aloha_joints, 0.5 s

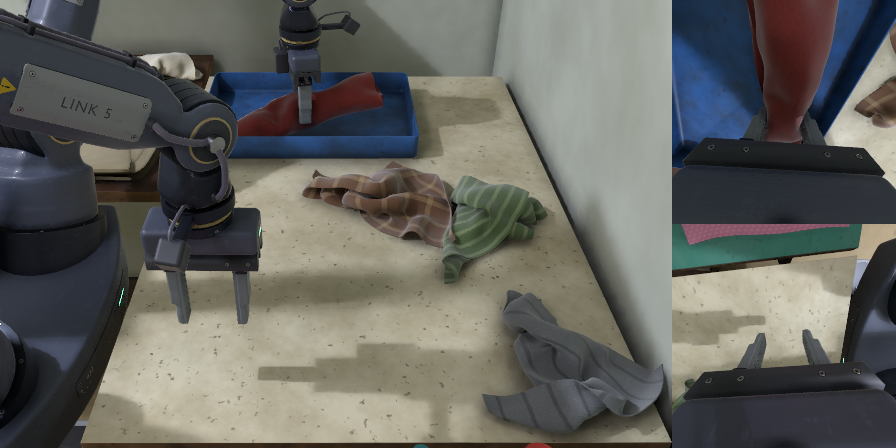R joints -22 16 4 118 -23 58 -49, 346 -106 97, 0 0 -100, -100 0 0, 52. L joints 61 26 43 94 -40 65 -172, 414 449 57, 0 0 -100, 22 -98 0, 44. Torso joints 399. Base. Camera 483 -653 611, -1 81 -59, 100 1 0
[1.063, 0.447, 0.757, 1.636, -0.704, 1.135, -2.998, 0.40, -0.390, 0.278, 0.078, 2.058, -0.396, 1.009, -0.856, 0.48, 0.399, 0.000, 0.000, 0.000]

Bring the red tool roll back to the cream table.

[1.029, 0.436, 0.764, 1.566, -0.663, 1.265, -3.006, 0.37, -0.377, 0.255, 0.075, 2.062, -0.393, 1.021, -0.878, 0.48, 0.399, 0.000, 0.000, 0.000]
